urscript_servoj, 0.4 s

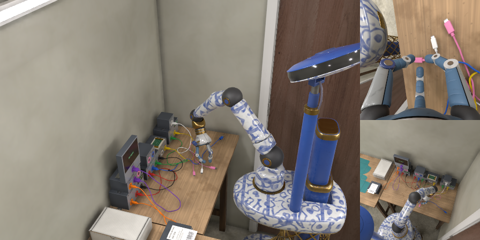R joints 25 36 -8 101 16 75 5, 388 -139 895, -31 43 -85, 59 -61 -53, 25, tips 0 -21 147, 18 10 146, -18 10 147. Torso joints 507. Base. Camera 140 1453 2189, 20 -82 -54, -98 -21 -4
servoj([0.4436, 0.6321, -0.1387, 1.7586, 0.2869, 1.3016, 0.0889])
rq_move(210)
set_thumb([0.000, -0.021, 0.147])
set_index([0.018, 0.010, 0.146])
set_middle([-0.018, 0.010, 0.147])
set_torso([0.507])
set_base([0.000, 0.000, 0.0000])

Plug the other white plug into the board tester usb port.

servoj([0.4848, 0.6435, -0.1628, 1.7493, 0.4132, 1.3392, 0.2231])
set_base([0.000, 0.000, 0.0001])
